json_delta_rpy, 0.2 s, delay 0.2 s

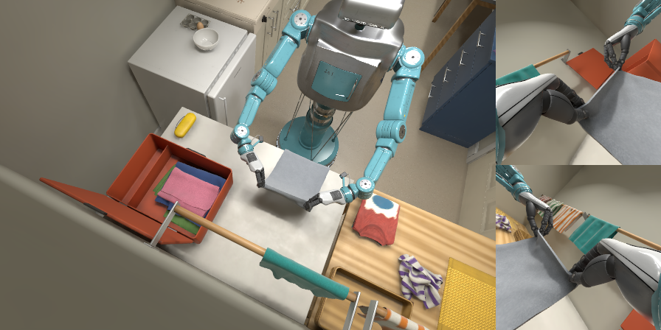R 753 -100 222, 46 49 -74, 51 55 67, 0, tips 16 40 125, 22 49 125, 4 48 125. L 753 105 219, 47 -49 -73, -51 53 -68, 0, tips 17 -37 125, 22 -50 126, 5 -50 125. Base. Camera 1135 9 1278, -38 -17 -91, -44 90 2

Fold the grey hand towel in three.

{"right": {"position": {"x": 1.1, "y": 2.5, "z": 6.7}, "rotation": {"roll": 0.4, "pitch": -0.1, "yaw": -0.8}}, "left": {"position": {"x": 0.8, "y": 2.1, "z": 4.7}, "rotation": {"roll": 0.1, "pitch": 0.2, "yaw": 0.8}}}
